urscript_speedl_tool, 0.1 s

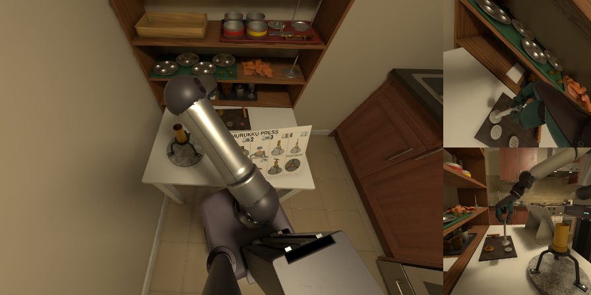R -81 622 706, 0 100 0, -9 0 100, 3, tips 15 36 124, 24 53 126, 7 54 125, -10 40 58, -21 40 53. Base. Camera 835, 0 86 52, 100 0 0

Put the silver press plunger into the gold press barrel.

speedl(in_tool([0.125, -0.121, -0.166, -0.02, -0.01, -0.52]), a=5)
rq_move(255)
set_thumb([0.000, 0.000, 0.000])
set_index([0.000, 0.000, 0.000])
set_middle([0.000, 0.000, 0.000])
set_ring([0.000, 0.000, 0.000])
set_little([0.000, 0.000, 0.000])
set_base([0.000, 0.000, 0.00])
